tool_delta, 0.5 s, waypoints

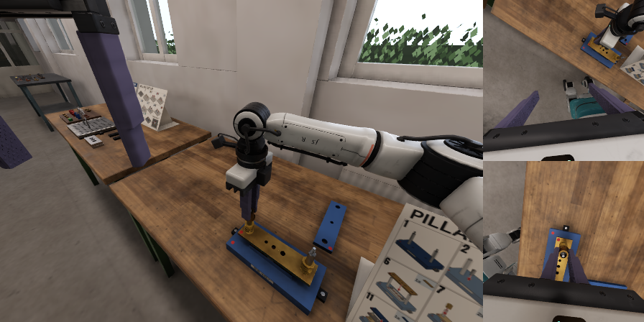R 22 380 326, 0 100 0, 57 0 82, 23. L -183 99 165, 0 100 0, 100 0 2, 128. Base. Camera 528, 0 55 84, 100 0 0

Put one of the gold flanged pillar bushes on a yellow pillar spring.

R500500525500500500477 B500500500
